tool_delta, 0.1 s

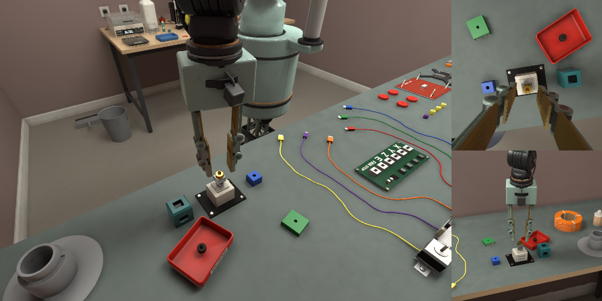R -19 359 386, 0 100 0, -96 0 -28, 43. Camera 487, -1 64 77, 100 1 0

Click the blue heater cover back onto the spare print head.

R495479486500500493511
